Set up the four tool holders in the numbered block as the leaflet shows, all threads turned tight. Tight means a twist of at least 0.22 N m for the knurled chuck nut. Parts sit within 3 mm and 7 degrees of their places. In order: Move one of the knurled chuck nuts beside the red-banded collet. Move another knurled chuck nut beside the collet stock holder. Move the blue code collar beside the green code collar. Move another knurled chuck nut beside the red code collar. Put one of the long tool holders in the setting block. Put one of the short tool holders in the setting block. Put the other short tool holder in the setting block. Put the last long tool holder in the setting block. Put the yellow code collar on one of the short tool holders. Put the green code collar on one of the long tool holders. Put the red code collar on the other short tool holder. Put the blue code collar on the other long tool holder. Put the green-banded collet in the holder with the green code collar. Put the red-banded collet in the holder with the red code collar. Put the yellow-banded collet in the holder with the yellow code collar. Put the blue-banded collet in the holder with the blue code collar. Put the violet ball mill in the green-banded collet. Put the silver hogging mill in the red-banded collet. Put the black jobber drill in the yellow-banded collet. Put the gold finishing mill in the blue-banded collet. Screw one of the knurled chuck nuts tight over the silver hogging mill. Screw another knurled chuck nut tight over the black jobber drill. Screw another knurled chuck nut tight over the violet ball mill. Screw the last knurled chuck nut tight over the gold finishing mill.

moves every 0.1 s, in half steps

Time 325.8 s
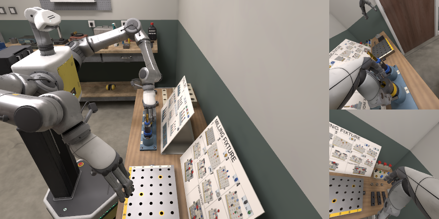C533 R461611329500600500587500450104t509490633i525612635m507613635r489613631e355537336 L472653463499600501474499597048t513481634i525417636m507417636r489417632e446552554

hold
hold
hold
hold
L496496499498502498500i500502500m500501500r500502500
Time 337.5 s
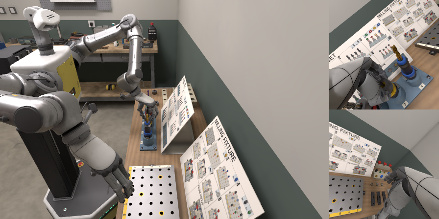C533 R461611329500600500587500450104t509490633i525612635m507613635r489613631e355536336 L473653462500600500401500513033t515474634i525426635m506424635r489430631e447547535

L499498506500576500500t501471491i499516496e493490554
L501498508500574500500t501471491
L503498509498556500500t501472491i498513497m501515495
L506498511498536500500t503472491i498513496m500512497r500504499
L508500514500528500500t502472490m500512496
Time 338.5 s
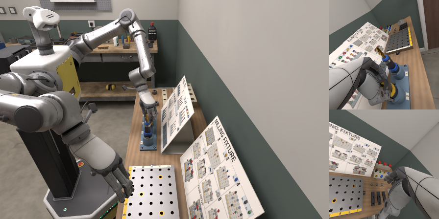C533 R461611329500600500587500450104t509490633i525612635m507613635r489613631e356536336 L472653462499600500439499579031t515472633i525428635m505422636r488431631e444542542

L505500507500504498500t502472491
Lt502472490
Lt502472490
L500500502500500500500t502472490
Lt502472491r499500500
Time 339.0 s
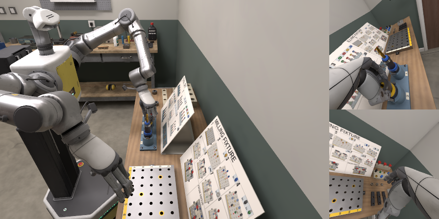C533 R461611329500600500587500450104t509490633i525612635m507613635r489613631e356536336 L472653462499600500439499579031t515472633i525428634m505422636r489431631e444542542

Lt502472491
Lt502472491
L498498502500500500500t502472491r501501500
Lt502472491
Lt502472491r501500500
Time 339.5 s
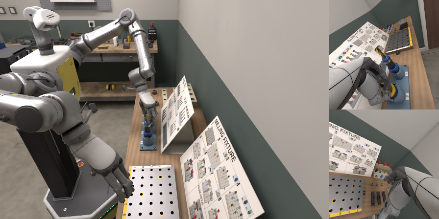C533 R461611329500600500587500450104t509490633i525612635m507613635r489613631e356536336 L472653462499600500438499578031t515472633i524428634m505422636r488431632e444542542

Lt502472491
Lt502472491
L498498502500500500500t502472491
Lt502472491r500501499
Lt502472491
Lt502472491r500502499
Lt501481495i499510498m501508498
L503498505500504498500t500496499i500502499m500502499r500501500
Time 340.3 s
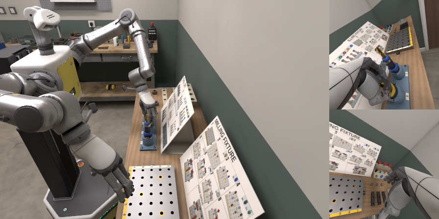C533 R461611329500600500587500450104t509490633i525612635m507613635r489613631e355536336 L472653462499600501438499578031t515473634i525428635m505422636r489430631e444542542

L505500507t500501500i500499500m500499500r500499500
L505500507
L503498507498502500500t500499500i500499500m500499500r500498500
Lt500499500m500499500r500498500
L499488504500492500500t500501499i499497500m500496500r500496500
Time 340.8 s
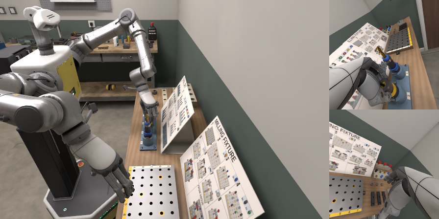C533 R461611329500600500587500450104t509490633i525612635m507613635r489613631e355536336 L473653463500600500439500579038t514477634i525425635m505420636r488428631e444542543

L497464504500468500500t499506500i499492500m500493500r500490500
L498436502500444500500t498510500i499488500m501491500r500487500e482464497
L498412500500426500500t498512500i500486500m501490499r500486500e472444477
L496408501500422500500t499508500i500491500r500489500e466436463
L493424505500438500500i501497500m501497499
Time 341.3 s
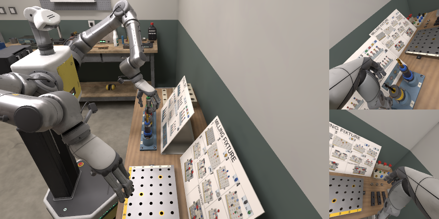C533 R461611329500600500587500450104t509490633i525612635m507613635r489613631e355536336 L473635463500600499407500536065t512489634i524409635m506408635r488410631e438531541

L495448519500458500500t500501500m501501500
L493472552502468500500
L488490581502466500500
L484504601500462500500
L487514609500458500500e487492540
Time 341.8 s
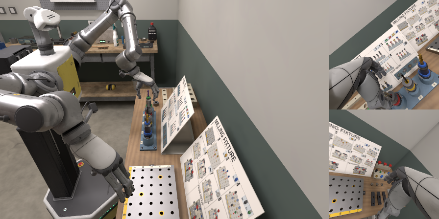C533 R461611330500600500587500450104t509490633i525612635m507613635r489613631e355536336 L471631480500600499400500504064t512490634i525409635m507409635r488409631e433524546

L490520612502458500500e489498539
L494524613502458500500e491504539
L497530611502456500500
L499532611502456500500
L502536612502456500500
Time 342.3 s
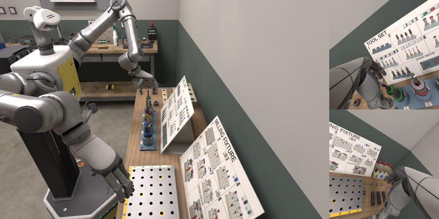C533 R461611329500600500587500450104t509490633i525612635m507613635r489613631e355536336 L470637506500600499405500470064t512490634i525409635m507409635r488409631e430526558

L507540609502458500500
L512546606502458500500e508534536
L517550600502456500500e513538531
L520558595502456500500e520548526
L521570585500458500500e527558519
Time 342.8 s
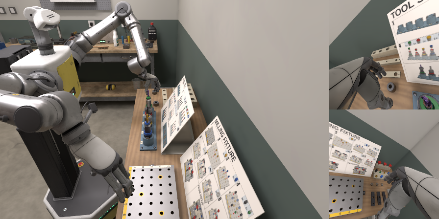C533 R461611329500600500587500450104t509490633i525612635m507613635r489613631e355536336 L475651535499600499426499433064t512490634i525409635m507409635r488409631e432535569

L522582571500458498500e534582524
L519584552502460498500e537592521
L511576530502470500500
L504556513500480500500
L498528502
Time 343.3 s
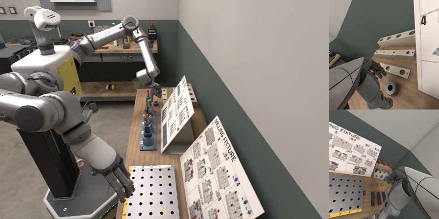C533 R462611329500600500587500450104t509490633i525612635m507613635r489613631e355536336 L479670544499600500447499415064t512490634i525409635m507409635r488408631e440553572

L496508499500498498500
hold
hold
hold
L500498502
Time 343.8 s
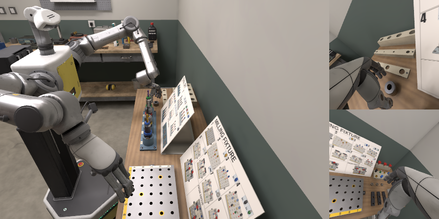C533 R461611329500600500587500450104t509490633i525612635m507613635r489613631e355536336 L479670544500600500447500415064t512490634i525409635m507409635r488408631e441555572

L502498502
hold
hold
L497516504t500498500i500501500r500501500
L497532504t501495500i500505500m500504500r500504500
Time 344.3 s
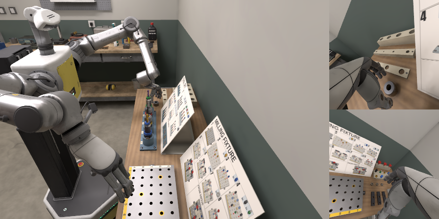C533 R461611329500600500587500450104t509490633i525612635m507613635r489613631e355536336 L479671544500600500447500415064t512489634i525409635m507409635r488409631e441555572

L497538504t501492500i500508500m500508500r500508500
L498530502t502490500i500510500m500510500r500510500
L498520502t502489500i500511500m500511500r500511500
L498510500t502490500i500511500m500511500r500511500
Lt501491500i500506500m500505500r500505500
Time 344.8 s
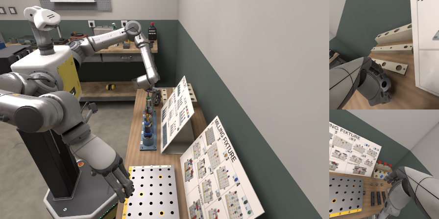C533 R461611329500600500587500450104t509490633i525612635m507613635r489613631e355536336 L479679544500600500447500415036t514476634i525424635m507424636r488425631e443561571

L498500502t500502500i499500500m499500500r500505500
Lt500494499i499504499m500501499
Lt501485496i499509498m500505498
L498500502t502478494i499512497m500507498
Lt501479494
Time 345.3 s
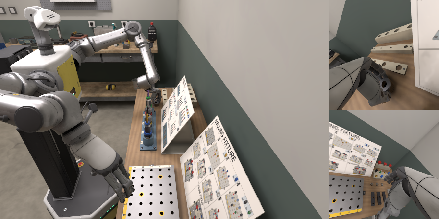C533 R461611329500600500587500450104t509490633i525612635m507613635r489613631e355536336 L479679544500600500447500415034t515474633i525424635m507424635r489428631e443561571

L496500501t501479495i498514497m500508498r500502500
Lt501480495
Lt501479495
Lt501479495
Lt501479495i499513497
Lt501478494
L498490502500496500500t501478494
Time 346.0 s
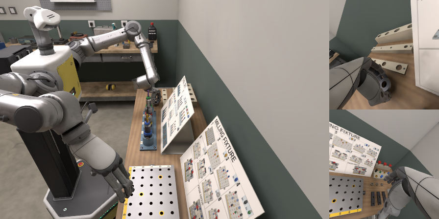C533 R461611329500600500587500450104t509490633i525612635m507613635r489613631e355536336 L479679544500600500447500415034t514475634i525425635m507425635r489430631e443561571

L498474502500488500500t501478494
L498460500500478500500t501479495
L498456498500468500500t501479495
L497458495500464500500t501479495
L497460495500462500500t501479495
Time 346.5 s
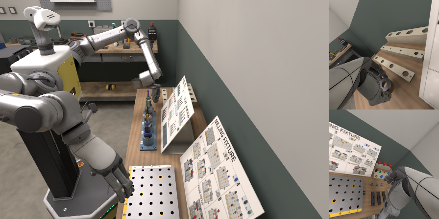C533 R461611329500600500587500450104t509490633i525612635m507613635r489613631e355536336 L479669543500600500470500405034t514475634i526425635m507425635r489430631e442557570

L497460493500462500500t501479494e500484490
L497460493500462500500t501479494e503488484
L497460491500464500500t501479494
L498460489500462500500t501479495
L496462489500462500500t501479495
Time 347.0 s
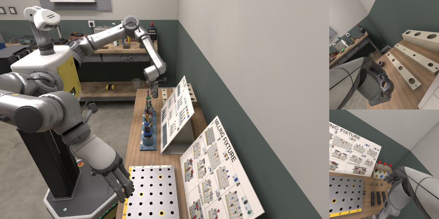C533 R461611329500600500587500450104t509490633i525612635m507613635r489613631e355536336 L479659541500600500504500400034t514475634i526424635m507425635r489430631e442554568

L496464487500462500500t501479495
L496464487500462500500t501479494
L495464485500462500500t501479494
L493464483500464500500t501479494
L493464483498462500500t501479494
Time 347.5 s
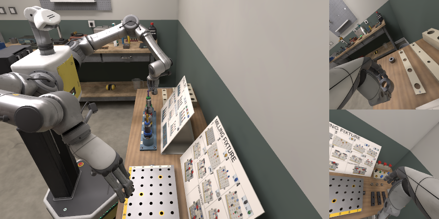C533 R461611329500600500587500450104t509490633i525612635m507613635r489613631e355536336 L478650536500600500538500407034t514475634i526424635m507425635r489430631e442552566

L495464481498462500500t501479494
L495466481500462500500t501479495
L494468479500464500500t501479495
L492468478500462500500t501479495e505496485
L492468478500462500500t501479494
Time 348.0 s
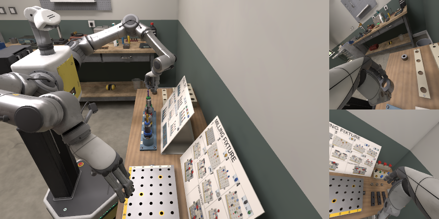C533 R461611329500600500587500450104t509490633i525612635m507613635r489613631e355536336 L476641530500600501567500426034t514475634i526424635m507425635r489430631e443551564

L494468479500462500500t501479494
L492470478498462500500t501479494
L492470476498462500500t501479494
L490472476500462500500t501479494
L490472474500462500500t501479494
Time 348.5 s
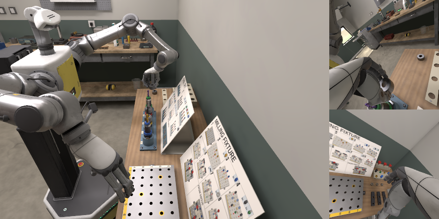C533 R461611330500600500587500450104t509490633i525612635m507613635r489613631e355536336 L475634524500600501587500450034t514475634i526424635m507425635r489430631e443550563

L490472474500462500500t501479494
L490472474498464500500t501479494
L490474474498464500500t501479494
L489474472498462500500t501479495e498494500
L489476472500462500500t501479495e496492499
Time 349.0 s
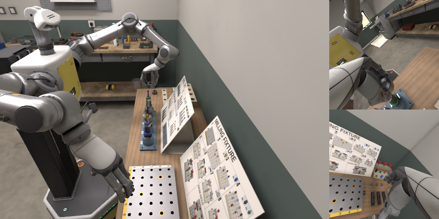C533 R461611329500600500587500450104t509490633i525612635m507613635r489613631e355536336 L473627516500600500599500486034t514475634i526424635m507425635r489430631e442549564

L489476472500462500500t501479494i498514496e496492501
L487480469498462500500t501479494e497496504
L486484467498462500500t501479494
L487494471498466500500t501479494
L491506482498476500500t501479494
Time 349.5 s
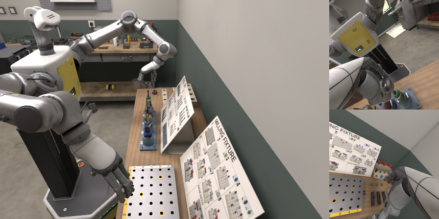C533 R461611329500600500587500450104t509490633i525612635m507613635r489613631e355536336 L470624508500600501599500516034t514475634i525425635m507425635r489430631e440547565

L494512491498486500500t501479494
L496508497500494500500t501479495
Lt501479495
Lt501479494
L497496504498500500500t501479494m499507498
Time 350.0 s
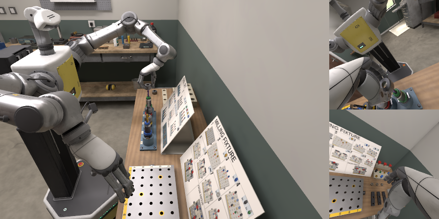C533 R461611329500600500587500450104t509490633i525612635m507613635r489613631e355536336 L470625507500600501597500523034t514475634i525425635m507425635r489430631e441548566

Lt502479494
Lt501479494
Lt501479495
L498502500t501479495
L498514500t501479495
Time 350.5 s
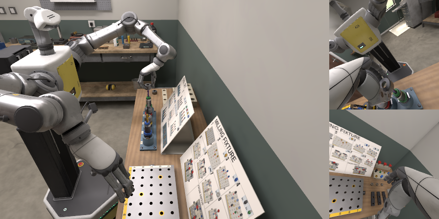C533 R461611329500600500587500450104t509490633i525612635m507613635r489613631e355536336 L470626507500600500597500523034t514475634i525425635m506425635r489430631e440548566

L498526500t501479494
L498534502t501479494
L498536502t501479494
L497538504t501479494
L498540502t501479495
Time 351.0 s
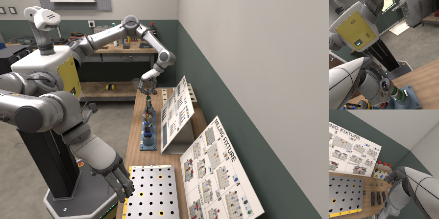C533 R461611329500600500587500450104t509490633i525612635m507613635r489613631e355536336 L470636507500600500597500523034t514475634i525425635m506425635r489430631e443553566

L498544502t501479495
L498546502t501479495e512524490
L498534502t501479494
L496516501t501479494
Lt501479494
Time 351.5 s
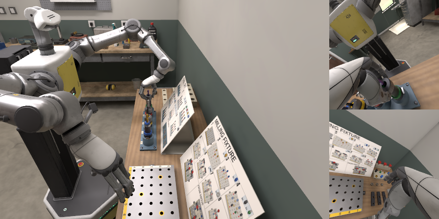C533 R461611329500600500587500450104t509490633i525612635m507613635r489613631e355536336 L470644507500600500597500523034t514475634i525425635m506426635r489430631e445558565

L498500502t501479495
Lt501478495m501506499
Lt501478495
L498500502500506500500t501478495
L498500502500544498500t501478494m500506498
L498502502500586498500t501478494
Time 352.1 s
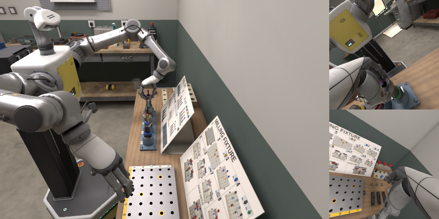C533 R461611330500600500587500450104t509490633i525612635m507613635r489613631e355536336 L470644507501600500600499503034t514475634i525425635m507425635r489430631e445558563

L498502502502606500500t501478494
L498500502502610500500t501478494e515482427
L498500502500610500500t501479494
L498500502500612500500t500479494
L498500502502612500500t500479495e495464459
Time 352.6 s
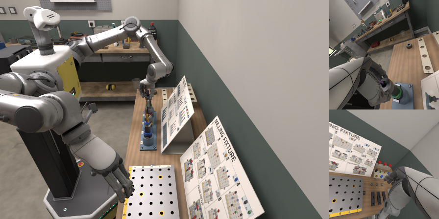C533 R461611329500600500587500450104t509490633i525612635m507613635r489613631e355536336 L470644507500600499557499418034t514475634i525425635m507425635r489430631e448552548

L498500502502612498500t500479495
L498500502502612498500t500479494
L498500502500612500500t500479494
L498500502500610500500t500479494e479460513
L498500502500610500500t500479495
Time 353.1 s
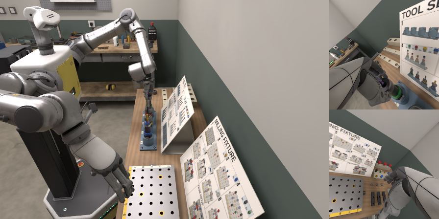C533 R461611329500600500587500450104t509490633i525612635m507613635r489613631e355536336 L470644507500600500462499407034t514475634i525425635m507425635r489430631e444542547

L498500502500612500500t500479495
L498500502500610500500t500479495e470472556
L498500502498610500500t500479495
L498500502498608500500t500479494
L496500501498608500500t500479494e459492584
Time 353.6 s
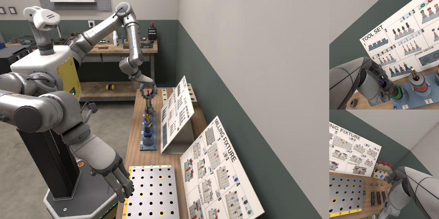C533 R461611329500600500587500450104t509490633i525612635m507613635r489613631e355536336 L470644507499600500404499472034t514475634i525425635m506425635r489430631e435535563

L496500501498610500500t500479494
L496500501500610500500t500479495e457486559
L496502501498602500500t500479495m500507498
L498500502498564500500t500479495
L498500502498524500500t500479495
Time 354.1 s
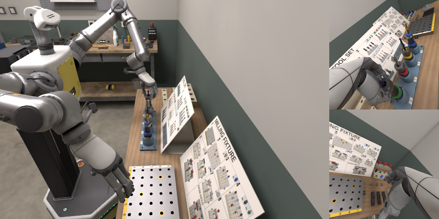C533 R461611329500600500587500450104t509490633i525612635m507613635r489613631e355536336 L470644507500600501418500557034t514475634i525425635m506425635r489430631e426530575

Lt500479495
L498500502t500479494
L498498502500500500500t500479494
Lt500479495
Lt500479495
Lt500479495
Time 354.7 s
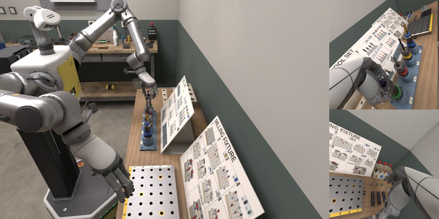C533 R461611329500600500587500450104t509490633i525612635m507613635r489613631e355536336 L470644507500600501418500558034t514475634i525425635m506425635r489430631e426530574

Lt500479494
Lt500479494
Lt500479494
Lt500479495
Lt500480495i498513497
Lt500490498i499506499m500503499
L498500502498496502500t500500499i501500500m500500501
Lt500501500i500499500m500499500r500499500
hold
L498500502500492500500t500501500i499499500m500499499r500498500
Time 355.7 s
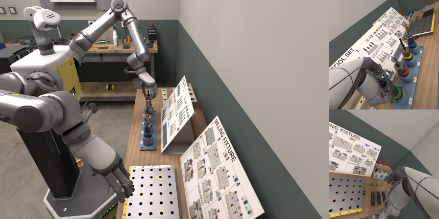C533 R461611329500600500587500450104t509490633i525612635m507613635r489613631e355536336 L470644507500600500417500556037t514477634i526423635m506423636r489429631e426530575

L498500502500482500500i500499500m500498500r500498500
L498500502500456500500t499505500i500495500m500494500r500494500e515528507
L498500502500418500500i500494500r500490500
L498498500500392498500i500496500r500490500e548524448
L498498500502386498500t500501500
